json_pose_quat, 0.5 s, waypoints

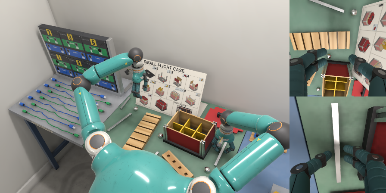R 491 -168 30, 0 5 -100, -1 100 5, 24, tips 0 -21 145, 12 20 147, -12 20 147. L 499 290 248, 0 0 -100, 100 0 0, 44, tips 0 31 145, 12 -30 147, -12 -30 147. Base. Camera -337 -371 1124, 60 47 -65, 52 -84 -12
{"right": {"position": [0.491, -0.168, 0.030], "rotation": [0.002, -0.003, 1.000, 0.026], "gripper": 0.024, "thumb": [0.000, -0.021, 0.145], "index": [0.012, 0.020, 0.147], "middle": [-0.012, 0.020, 0.147]}, "left": {"position": [0.499, 0.290, 0.248], "rotation": [0.001, -0.708, -0.706, 0.002], "gripper": 0.044, "thumb": [0.000, 0.031, 0.145], "index": [0.012, -0.030, 0.147], "middle": [-0.012, -0.030, 0.147]}, "base": [0.000, 0.000, 0.000]}

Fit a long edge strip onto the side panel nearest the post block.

{"right": {"position": [0.491, -0.168, 0.018], "gripper": 0.018, "thumb": [0.000, -0.016, 0.145], "index": [0.012, 0.015, 0.147], "middle": [-0.012, 0.015, 0.147]}, "left": {"thumb": [0.000, 0.032, 0.145], "index": [0.012, -0.030, 0.146]}}
